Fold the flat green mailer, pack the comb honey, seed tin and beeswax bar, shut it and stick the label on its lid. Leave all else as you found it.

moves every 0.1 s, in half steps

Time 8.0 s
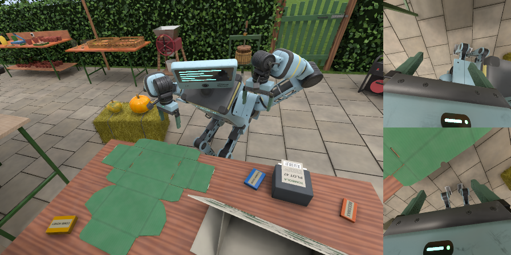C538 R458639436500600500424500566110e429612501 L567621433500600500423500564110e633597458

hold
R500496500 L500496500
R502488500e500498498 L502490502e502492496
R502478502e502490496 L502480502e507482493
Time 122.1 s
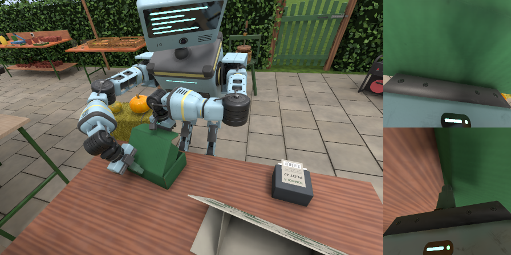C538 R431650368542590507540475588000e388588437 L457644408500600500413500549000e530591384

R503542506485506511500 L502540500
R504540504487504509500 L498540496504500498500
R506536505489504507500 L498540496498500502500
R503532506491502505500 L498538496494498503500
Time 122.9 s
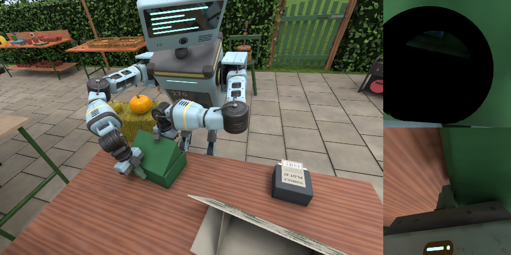C538 R431660368533594489547493588000e382587441 L457660408497600495413500549000e530599384

R498532498487504507500e498492502 L504530504494500503500e502510500
R498532496483504508500e496488504 L503522506496498504500
R500526496485504507500 L502510502
R500522496
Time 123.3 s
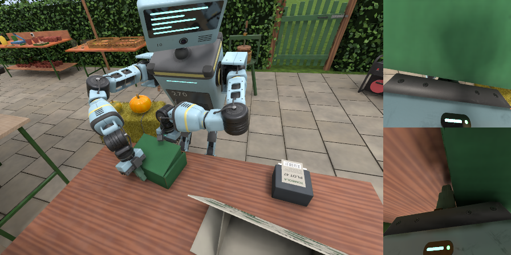C538 R431662368528594483550501587000e382585441 L458665410495599491413500549000e530601384

R502518498 L498498496500500500500
hold
L500496498
R500520496490502503500 L503490506
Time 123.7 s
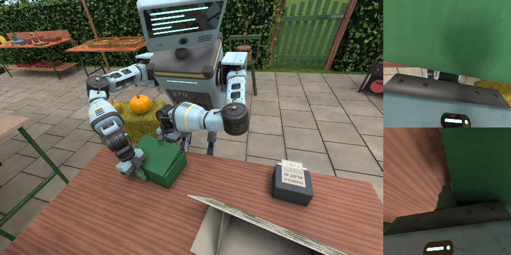C538 R431663368528594482550502587000e382585441 L458665411495599491413500549000e531601384

R499520492485504507500 L509480515
R499516492485506507500 L509460513498500502500
R499512494487506505500 L505442507494500503500
R501514494490504503500 L506428503492500503500
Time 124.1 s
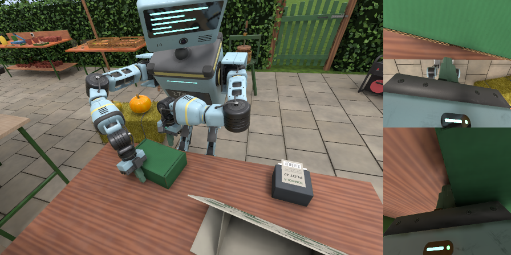C538 R430663366524594475552510585000e382583442 L459655413493599488413500549000e531597384

R499512494 L506420499491500505518e506446499
R499496492500500498500 L509422495489500505500
R497478488509498493500 L511432493489500505535
R496450484517494488500 L511444493494500503500
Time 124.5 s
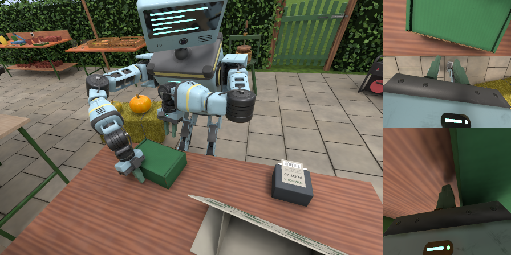C538 R430661365526594478551506586000e382584441 L461640412489598481413500549032e533586384

R495426487521490486500 L511458493496500504500
R497410492523488486500 L511472493496500502500
R499408494521490486500 L511482493496500502500
R500440498513494491500 L508492497
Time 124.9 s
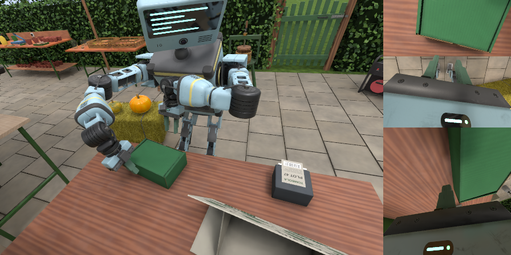C538 R429641363538593497544485589000e387583438 L464633411487597478413500549040e536583384

hold
R500500500502500500500
L498500500
hold
